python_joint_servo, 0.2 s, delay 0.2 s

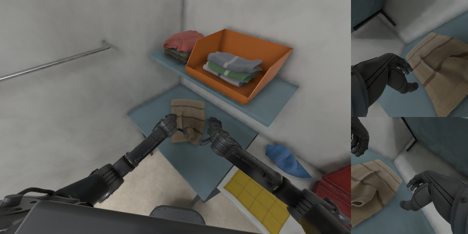R joints 24 36 -54 111 -14 -59 65, 536 -116 923, 42 3 -91, 90 6 42, 38, tips 13 14 104, 18 65 105, 3 65 105, -11 65 102, -23 67 92. L joints 22 13 -40 93 -10 -65 46, 565 71 879, 21 1 -98, -98 -1 -21, 32, tips 12 -17 104, 17 -62 105, 4 -62 105, -11 -62 103, -23 -64 92. Torso joints 816. Base. Head 7 50. Camera 129 9 1481, 63 8 -77, 12 -99 0
right.servo_j([0.415, 0.622, -0.943, 1.931, -0.238, -1.031, 1.136])
right.gripper.move(0.038)
right.move_thumb(0.013, 0.014, 0.104)
right.move_index(0.018, 0.065, 0.105)
right.move_middle(0.003, 0.065, 0.105)
right.move_ring(-0.011, 0.065, 0.102)
right.move_little(-0.023, 0.067, 0.092)
left.servo_j([0.377, 0.227, -0.698, 1.622, -0.173, -1.128, 0.797])
left.gripper.move(0.032)
left.move_thumb(0.012, -0.017, 0.104)
left.move_index(0.017, -0.062, 0.105)
left.move_middle(0.004, -0.062, 0.105)
left.move_ring(-0.011, -0.062, 0.103)
left.move_little(-0.023, -0.064, 0.092)
torso.move(0.816)
base.move(0.000, 0.000, 0.000)
head.move(0.122, 0.880)

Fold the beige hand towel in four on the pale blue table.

right.servo_j([0.515, 0.532, -0.934, 1.772, -0.142, -1.036, 1.074])
right.gripper.move(0.040)
right.move_middle(0.003, 0.066, 0.105)
left.servo_j([0.480, 0.226, -0.677, 1.549, -0.091, -1.091, 0.729])
left.gripper.move(0.035)
left.move_thumb(0.013, -0.016, 0.104)
left.move_index(0.017, -0.063, 0.105)
left.move_middle(0.004, -0.063, 0.105)
left.move_ring(-0.011, -0.064, 0.103)
left.move_little(-0.023, -0.066, 0.092)
head.move(0.123, 0.879)
